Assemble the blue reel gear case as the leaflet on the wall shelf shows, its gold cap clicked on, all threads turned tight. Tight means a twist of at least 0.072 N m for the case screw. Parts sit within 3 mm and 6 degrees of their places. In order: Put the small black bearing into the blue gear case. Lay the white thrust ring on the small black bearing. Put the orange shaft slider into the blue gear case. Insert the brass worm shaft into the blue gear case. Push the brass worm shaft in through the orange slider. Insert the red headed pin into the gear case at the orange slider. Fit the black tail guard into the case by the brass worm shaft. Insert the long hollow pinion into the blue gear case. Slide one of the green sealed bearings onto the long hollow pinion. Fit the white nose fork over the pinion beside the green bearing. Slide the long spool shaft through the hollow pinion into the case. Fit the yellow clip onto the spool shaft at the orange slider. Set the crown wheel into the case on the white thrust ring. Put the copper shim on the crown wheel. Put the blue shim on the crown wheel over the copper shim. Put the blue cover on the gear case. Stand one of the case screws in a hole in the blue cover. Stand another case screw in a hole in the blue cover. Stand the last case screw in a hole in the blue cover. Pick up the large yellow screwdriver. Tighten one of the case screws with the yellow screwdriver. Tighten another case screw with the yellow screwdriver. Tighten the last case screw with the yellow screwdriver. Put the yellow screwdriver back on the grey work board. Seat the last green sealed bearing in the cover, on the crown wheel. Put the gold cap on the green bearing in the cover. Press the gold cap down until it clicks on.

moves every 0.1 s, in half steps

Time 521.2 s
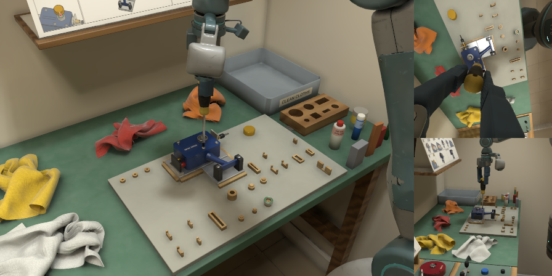C537 R498611436497600497509498400031e551522361

R514498506500390500500
R512498510500390498500
R510498513503390499500
R508496513502392501500
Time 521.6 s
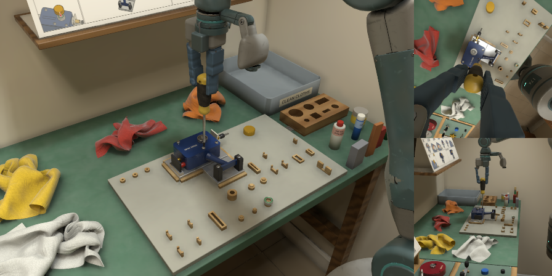C537 R500612439500600496578498437031e550523363

R504496513500392500500
R502498513500392500500
R496498512502394499500
R496496511502408500500
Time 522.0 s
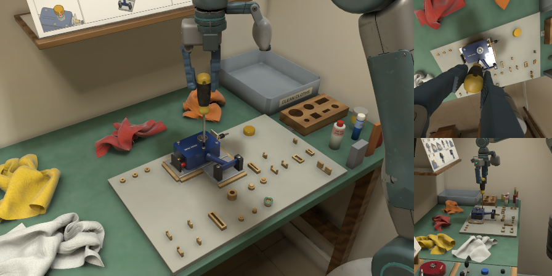C537 R500611442503600496600498509031e549525366

R496496506502428500500
R497498504500460502500
R500500500
R503506497500502500500
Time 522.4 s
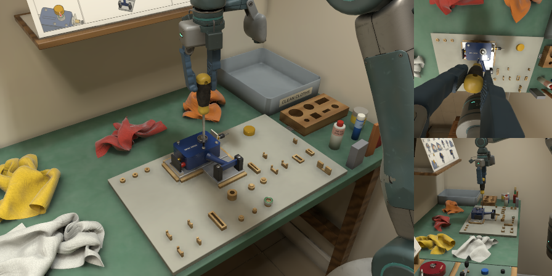C537 R500612443503600497594498533031e548525367

R502508494500510500500
R503506492500532500500
R506504489500556500500
R506502485500582500500
